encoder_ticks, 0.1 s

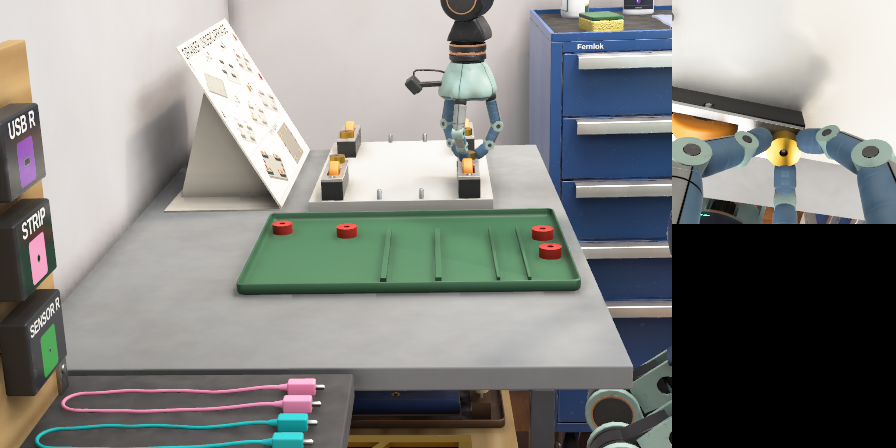R joints 9 11 123 3 35 91, 364 -58 827, 1 0 -100, -20 -98 0, 22, tips 0 -19 145, 15 10 145, -16 10 145. Torso joints 159. Base. Camera 217 1754 1238, 19 -94 -28, -98 -19 -4
2146,2168,3450,2084,2443,3080,22,0,-19,145,15,10,145,-16,10,145,159,0,0,2048

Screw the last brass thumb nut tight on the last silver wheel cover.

2144,2168,3449,2079,2443,3426,7,0,-12,142,5,3,139,-6,4,140,159,0,0,2048
